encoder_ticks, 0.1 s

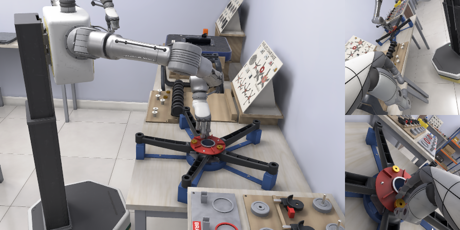R joints 74 65 -96 94 -107 94 -24, 524 -399 876, 0 0 -100, -30 -95 0, 17, tips 15 32 134, 26 64 135, 7 65 135, -11 46 60. L joints 81 119 -91 103 145 -77 -90, 365 580 1092, 0 0 -100, -17 99 0, 4, tips 17 -36 122, 19 -66 124, 7 -47 80, -11 -43 71. Torso joints 758. Base. Camera -117 -1516 1620, 36 81 -46, 92 -38 4
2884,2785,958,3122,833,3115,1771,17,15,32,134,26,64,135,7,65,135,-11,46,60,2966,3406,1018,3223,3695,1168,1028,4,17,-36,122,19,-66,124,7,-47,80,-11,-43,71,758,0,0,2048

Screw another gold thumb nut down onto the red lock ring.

2845,2756,1004,2984,983,3171,1941,2,17,47,130,24,56,133,7,62,133,-11,45,61,2966,3406,1018,3224,3695,1168,1029,4,17,-36,122,18,-65,124,7,-47,80,-11,-43,71,758,0,0,2048
